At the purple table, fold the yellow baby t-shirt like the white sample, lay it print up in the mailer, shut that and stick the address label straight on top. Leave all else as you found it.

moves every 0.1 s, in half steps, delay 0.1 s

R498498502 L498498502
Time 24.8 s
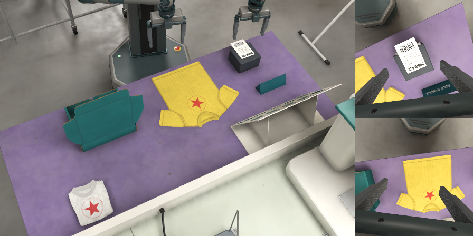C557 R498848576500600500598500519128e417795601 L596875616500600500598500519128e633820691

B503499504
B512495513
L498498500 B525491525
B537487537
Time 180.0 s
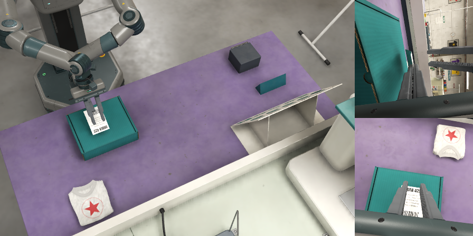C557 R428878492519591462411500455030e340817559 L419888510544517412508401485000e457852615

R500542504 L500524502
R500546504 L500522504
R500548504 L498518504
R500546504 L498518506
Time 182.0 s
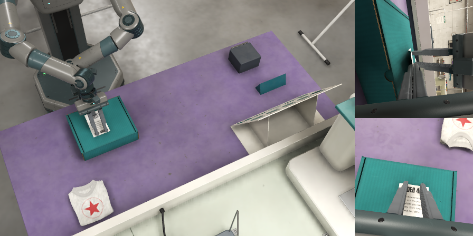C557 R428900492519591462411500455029e340829556 L419896511544517412508401485000e456858615

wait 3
L500496502500500500512
hold
L500496500
R500500502
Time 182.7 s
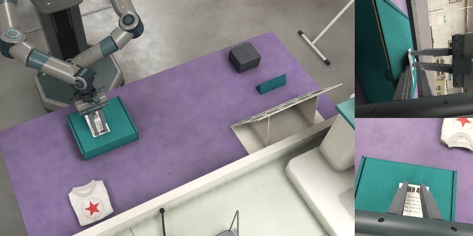C557 R428900492519591462411500455029e340829556 L418896511544517412508401485012e456858615

L500498502
L498498506
L494496512
L492496516
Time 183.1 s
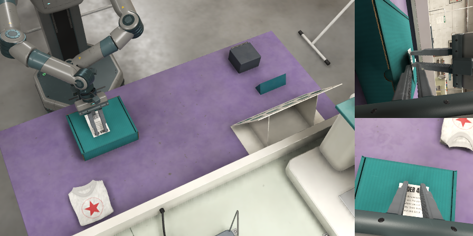C557 R428900492519591462411500455030e340829556 L418896511544517412508401485012e456858615

L490494520
L491496524e502496500
L489494526
L489494528
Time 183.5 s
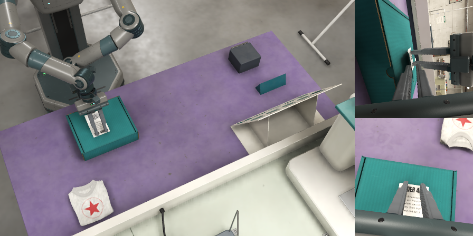C557 R428900492519591462411500455030e340829556 L417896514544517412508401485012e456858615

L487492526
L489492526500500500504
L491492528
L495490530500500500504
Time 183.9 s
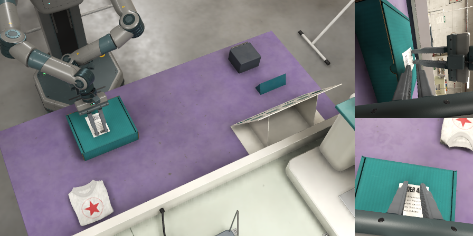C557 R428900492519591462411500455030e340829556 L415895518544517412508401485016e457857615

L501488536
L507486540500500500505
L513484544
L519482546500500500504e528486513
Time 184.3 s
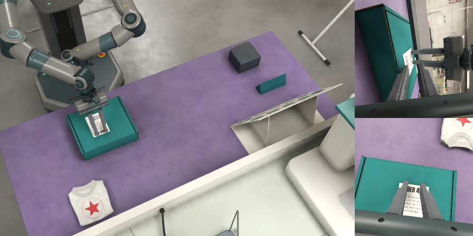C557 R428900492519591462411500455030e340829556 L415893524544517412508402484025e459857616

L523482545
L525482545500500500505
L531484545
L537482545500498500505
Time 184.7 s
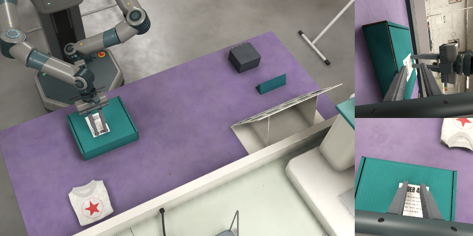C557 R428900492519591462411500455030e340829556 L418891531543517412508402484034e465854619

L549482549
L557480553500498500506e559482539
L565482556e567478546
L567480556500500500505e567476550
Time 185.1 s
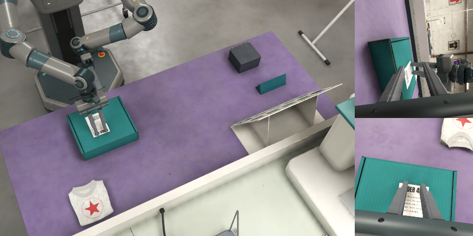C557 R428900492519591462411500455030e340829556 L426888539544518412508402484045e473852624

L569484556e565482554
L567482552500500500505
L561484549
L553486541500500500505
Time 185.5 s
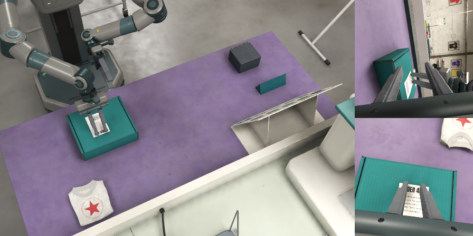C557 R428900492519591462411500455030e340829556 L437885548544518412508402484055e485848633

L539488531
L529492521
L514494514
hold
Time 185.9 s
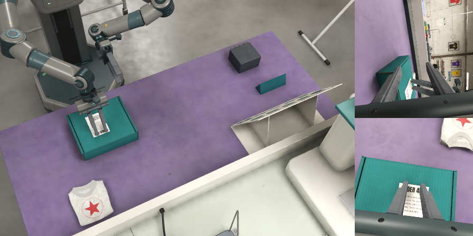C557 R428900492519591462411500455030e340829556 L445883554543518412508402484060e492847641

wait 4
L498500500
hold
hold
hold
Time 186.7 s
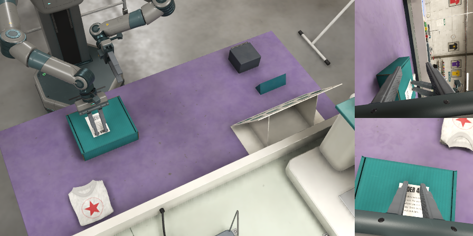C557 R428900492519591462411500455030e340829556 L446883555544518412508402484060e493847641

hold
R500502502
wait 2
R498494502
R498486504
R494482512
R489480522
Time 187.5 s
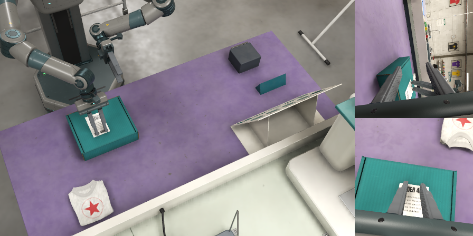C557 R428899492519591462411500455030e340829556 L446883554544518412508402484060e493847641

R483488532
R481496536
R485506528
R490512516
